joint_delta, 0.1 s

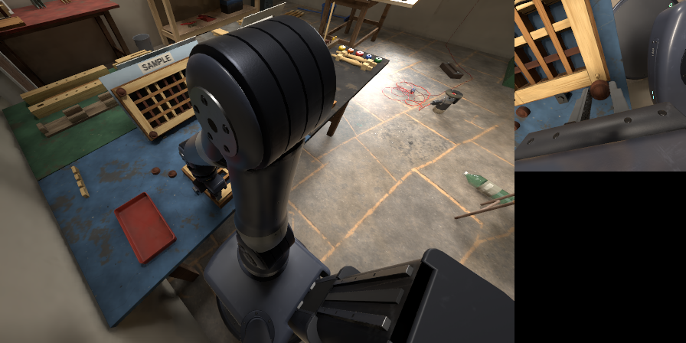R joints 3 9 125 0 46 -95, 304 -14 91, 0 0 -100, -100 -3 0, 33. Torso joints 410. Base. Head -46 56. Camera -11 101 664, 39 -41 -83, -72 -69 0

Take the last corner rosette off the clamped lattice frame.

R408488493503520590487 B500500500
